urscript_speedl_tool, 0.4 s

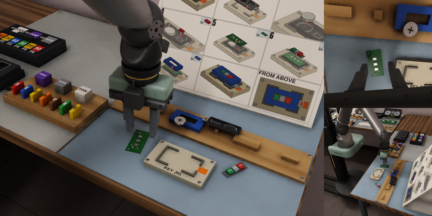R -26 474 550, 0 100 -1, 94 -1 -33, 39. Camera 510, 2 61 79, 100 -3 0

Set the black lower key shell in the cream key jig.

speedl(in_tool([0.076, 0.103, -0.054, -0.07, -0.26, 1.22]), a=5)
rq_move(151)
